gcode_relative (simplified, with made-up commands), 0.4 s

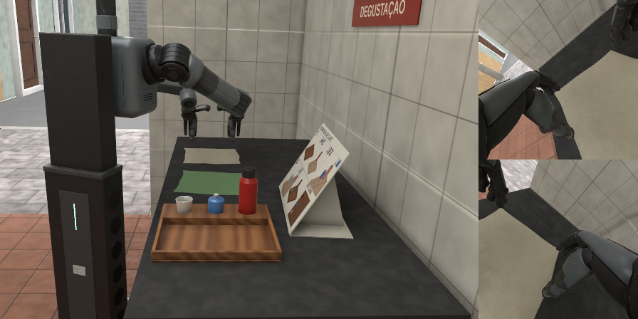R 717 -225 97, -1 1 -100, 93 36 0, 83, tips 17 -3 124, 28 97 125, 6 97 125, -17 97 121. L 649 -47 95, 0 0 -100, -93 -36 0, 84, tips 17 4 124, 28 -96 125, 6 -97 125, -17 -97 121. Base. Camera -1189 -814 577, 92 26 -29, 29 -96 4

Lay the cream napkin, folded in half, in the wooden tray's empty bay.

T1 G91 G1 X-0.6 Y0.4 Z-11.3 A-0.3 B0.4 C0.5 S83.4
T2 G91 G1 X-1.4 Y0.3 Z-11.7 A-0.3 B0.4 C0.5 S83.5
